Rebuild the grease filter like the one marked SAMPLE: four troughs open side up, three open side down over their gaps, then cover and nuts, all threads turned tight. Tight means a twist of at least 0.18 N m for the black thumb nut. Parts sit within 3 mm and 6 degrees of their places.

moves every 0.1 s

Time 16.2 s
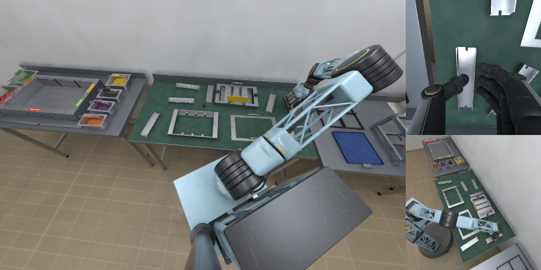C559 R669697429500600500400500506018t500478676i530520678m500520678r470519678e619570342

R498508503
R497518506
R497523507
R499520506
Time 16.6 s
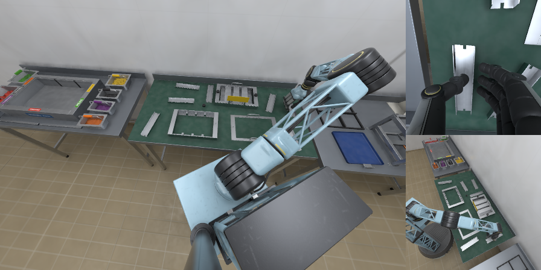C559 R668703430499600499400499506018t500478676i530520678m500520678r470519678e620574344

R500514503501500499500
R499511501
R499506500
hold
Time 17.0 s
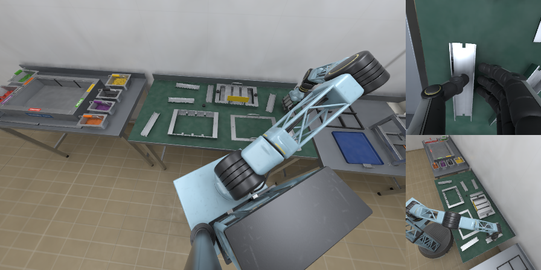C559 R668707431500600500400500506018t500478675i530520678m500520678r470519678e620576346

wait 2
R499500501t500500501i500498500m500498500r500498500
R499499501t500504501i500495500m500495500r500495500
R500499500i500495500m500495500
Rt500505500i500494500m500494500r500495500
